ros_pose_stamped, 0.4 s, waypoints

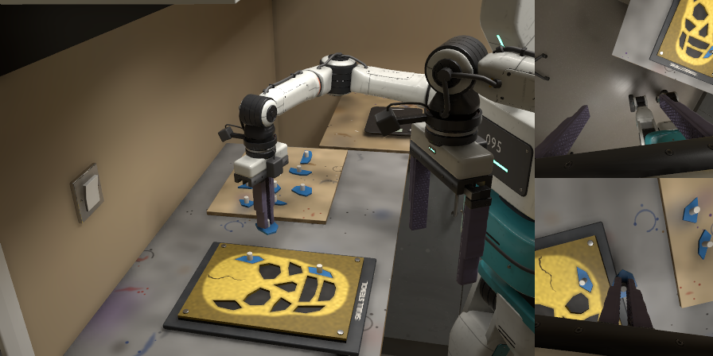R 515 -263 73, 0 -1 -100, -78 -62 1, 11. L 374 234 289, 0 0 -100, 0 -100 0, 128. Base. Camera 754 873 779, -19 -87 -46, -97 24 -6
right_pose: {position: {x: 0.5154, y: -0.2630, z: 0.0726}, orientation: {x: 0.901, y: -0.434, z: 0.002, w: 0.004}}
right_gripper: {position: 0.0106}
left_pose: {position: {x: 0.3738, y: 0.2337, z: 0.2894}, orientation: {x: -1.000, y: -0.001, z: 0.000, w: 0.000}}
left_gripper: {position: 0.1280}
base: {forward: 0.0000, left: 0.0000, turn_left: 0.000}

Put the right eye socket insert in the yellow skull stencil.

right_pose: {position: {x: 0.5357, y: -0.1684, z: 0.0700}, orientation: {x: 0.822, y: -0.570, z: 0.000, w: 0.000}}
right_gripper: {position: 0.0000}
left_pose: {position: {x: 0.3738, y: 0.2338, z: 0.2893}, orientation: {x: -1.000, y: -0.001, z: 0.000, w: -0.001}}
base: {forward: -0.0001, left: 0.0001, turn_left: 0.000}
